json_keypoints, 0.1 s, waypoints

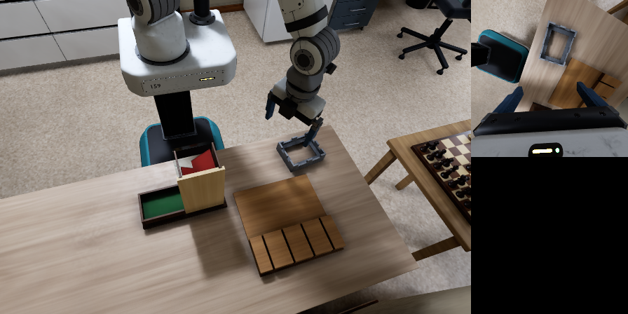R 442 265 180, -1 0 -100, 85 53 -1, 110. Base. Camera 818 1 709, -51 18 -84, 26 97 5
{"arm": {"points": [443.1, 265.7, 299.9, 387.1, 231.1, 180.3, 497.7, 299.3, 179.4]}, "base": [0.0, 0.0, 0.000]}

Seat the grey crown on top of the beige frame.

{"arm": {"points": [434.3, 303.9, 271.5, 373.7, 280.2, 151.6, 494.5, 328.2, 151.5]}, "base": [0.2, 0.0, 0.000]}
